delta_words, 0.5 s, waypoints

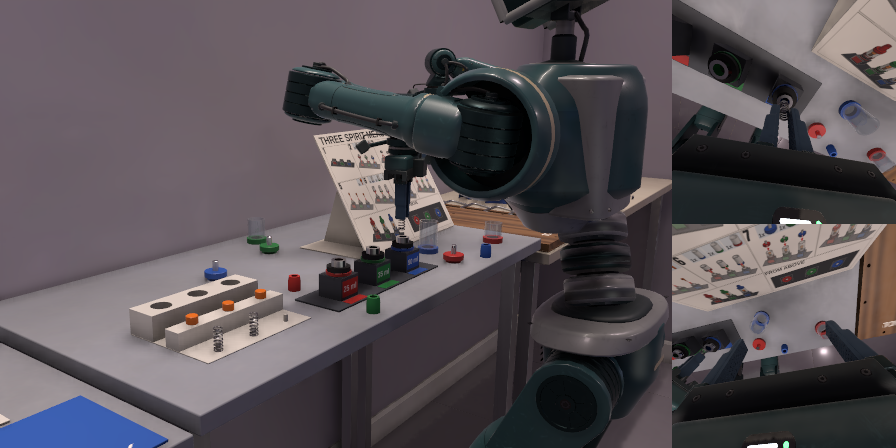R 237 189 1579, 0 100 0, 61 0 79, 110. L 137 283 1353, 0 100 -1, 38 1 92, 14. Base. Camera 406, 0 22 98, 100 0 0

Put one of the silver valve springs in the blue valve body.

R right 0 tipaway 0 L right 2 down 7 away 1 tipaway 1 close 14 B500500500
